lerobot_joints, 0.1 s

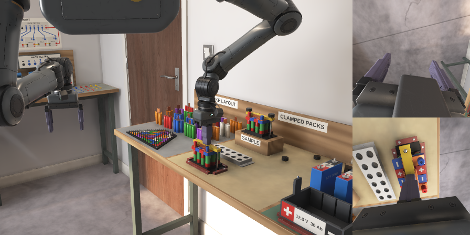R joints 41 68 -94 117 -48 -36 101, 234 -319 100, 0 0 -100, -40 92 0, 0. L joints -27 7 -13 130 0 -102 15, 261 186 184, 0 0 -100, 0 -100 0, 94. Torso joints 721. Base. Camera -907 2 523, 95 -17 -27, -18 -98 -2
{"right_j1.pos": 40.5, "right_j2.pos": 68.0, "right_j3.pos": -94.2, "right_j4.pos": 116.8, "right_j5.pos": -47.8, "right_j6.pos": -36.4, "right_j7.pos": 101.3, "right_grip.pos": 0, "left_j1.pos": -27.1, "left_j2.pos": 7.0, "left_j3.pos": -13.4, "left_j4.pos": 129.8, "left_j5.pos": 0.0, "left_j6.pos": -101.8, "left_j7.pos": 15.1, "left_grip.pos": 100, "t1.pos": 720.8, "forward.pos": 0.0, "left.pos": 0.0, "turn_left.pos": 0.0}

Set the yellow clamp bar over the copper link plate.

{"right_j1.pos": 40.3, "right_j2.pos": 68.0, "right_j3.pos": -94.3, "right_j4.pos": 116.5, "right_j5.pos": -47.3, "right_j6.pos": -36.3, "right_j7.pos": 100.9, "right_grip.pos": 0, "left_j1.pos": -27.1, "left_j2.pos": 7.0, "left_j3.pos": -13.4, "left_j4.pos": 129.8, "left_j5.pos": 0.0, "left_j6.pos": -101.9, "left_j7.pos": 15.1, "left_grip.pos": 100, "t1.pos": 720.7, "forward.pos": 0.0, "left.pos": 0.0, "turn_left.pos": 0.0}
